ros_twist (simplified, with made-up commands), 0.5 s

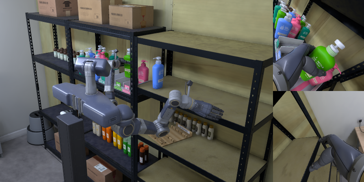R 503 -477 489, 88 4 -48, 4 -100 0, 96, tips 15 -12 123, 21 106 124, 4 106 126, -12 106 122, -28 105 102. L 663 410 546, 94 -26 -23, -26 -97 0, 81, tips 14 0 125, 20 -97 126, 4 -96 125, -13 -96 122, -28 -95 107. Base. Camera -727 -1216 1139, 62 69 -37, 74 -67 0

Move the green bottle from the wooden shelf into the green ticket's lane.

right_twist: {linear: {x: 0.000, y: -0.002, z: -0.001}, angular: {x: 0.00, y: 0.00, z: 0.00}}
right_gripper: {position: 0.096}
right_thumb: {thumb_x: 0.000, thumb_y: 0.000, thumb_z: 0.000}
right_index: {index_x: 0.000, index_y: 0.000, index_z: 0.000}
right_middle: {middle_x: 0.000, middle_y: 0.000, middle_z: 0.000}
right_ring: {ring_x: 0.000, ring_y: 0.000, ring_z: 0.000}
right_little: {little_x: 0.000, little_y: 0.000, little_z: 0.000}
left_twist: {linear: {x: 0.024, y: 0.042, z: -0.007}, angular: {x: 0.00, y: -0.01, z: -0.11}}
left_gripper: {position: 0.066}
left_thumb: {thumb_x: 0.000, thumb_y: 0.000, thumb_z: 0.000}
left_index: {index_x: 0.000, index_y: 0.000, index_z: 0.000}
left_middle: {middle_x: 0.000, middle_y: 0.000, middle_z: 0.000}
left_ring: {ring_x: 0.000, ring_y: 0.000, ring_z: 0.000}
left_little: {little_x: 0.000, little_y: 0.000, little_z: 0.000}
cmd_vel: {linear: {x: 0.000, y: 0.000}, angular: {z: 0.000}}
